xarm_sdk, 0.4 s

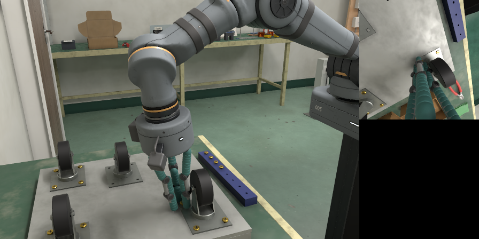R 605 126 827, -15 -5 -99, -94 -30 16, 14. Base. Camera 754 651 1215, -26 -90 -36, -96 29 -2
arm.set_servo_cartesian([605.1, 125.5, 826.6, 170.7, -0.1, -72.1])
arm.set_gripper_position(96)
base.move(0.0, 0.0, 0.0)

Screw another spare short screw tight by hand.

arm.set_servo_cartesian([606.5, 121.0, 826.5, 170.6, -0.1, -102.8])
arm.set_gripper_position(3)
base.move(0.0, -0.1, 0.0)
